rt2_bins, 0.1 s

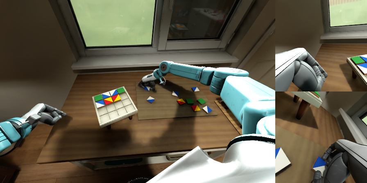R 585 -343 792, -2 -2 -100, 77 64 -2, 20, tips 16 22 107, 17 71 108, 6 43 74. L 503 127 938, 13 -54 -83, -98 -18 -4, 0, tips 21 -44 80, 18 -47 124, 6 -43 74. Base. Head -28 47. Camera 148 -37 1338, 60 -32 -73, -47 -88 0

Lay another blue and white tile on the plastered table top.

0 128 128 128 128 128 128 203 128 127 127 128 128 128 128 128 128 128 128 128 128 128 128 255 128 128 128 128 128 128 128 128 128 128 128 128 128 128
